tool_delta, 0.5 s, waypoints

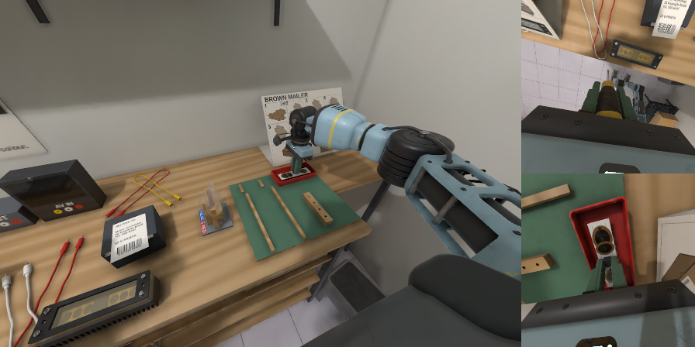R 139 427 550, -1 100 -1, -37 1 93, 13. L -386 213 21, 1 100 0, 91 -1 41, 29. Base. Head -21 39. Camera 473, 0 63 77, 100 0 0

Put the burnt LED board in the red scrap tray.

R500499512500499500487 L501500500500500500471 B500500500
